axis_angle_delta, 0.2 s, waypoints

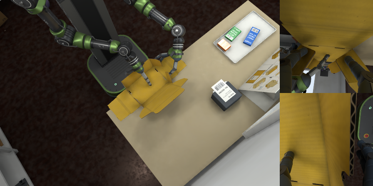R 467 7 819, 19 0 -98, -98 -1 -19, 126, tips 0 -79 144, 12 73 147, -12 73 147. L 534 133 865, 1 -78 -63, 100 1 -1, 95, tips 0 49 150, 12 -49 151, -12 -76 143. Base. Camera 1072 -209 2334, -33 8 -94, 61 78 -14

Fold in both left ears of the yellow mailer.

right position: -0.2 0.0 -0.5; rotation: -0.08 0.98 0.20 1.9; gripper: 11.9; thumb: 0.0 1.1 0.4; index: 0.0 0.0 0.0; middle: 0.0 0.0 0.0
left position: 0.0 -3.4 -0.1; gripper: 7.9; thumb: 0.0 -1.0 -0.2; index: 0.0 0.4 -0.1; middle: 0.0 1.3 0.6
base: 0.0 0.0 0.0
